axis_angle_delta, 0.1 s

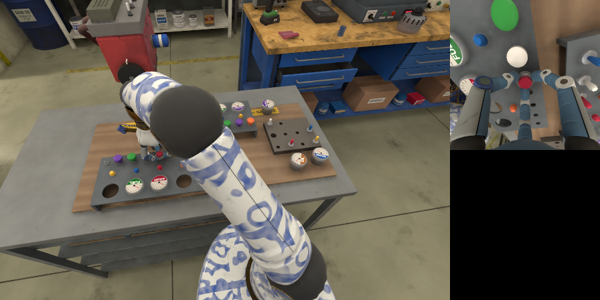R 476 304 946, -1 1 -100, 73 -68 -1, 25, tips 0 -20 146, 18 10 146, -18 10 146. Base. Camera 13 140 1542, 60 -9 -80, -14 -99 0

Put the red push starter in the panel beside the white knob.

position: 0.0 0.0 -0.6; rotation: 0.58 -0.81 0.02 0.1; gripper: 1.0; thumb: 0.0 1.5 -0.7; index: -1.9 -1.1 -1.0; middle: 1.9 -1.1 -1.1
base: 0.0 0.0 0.0
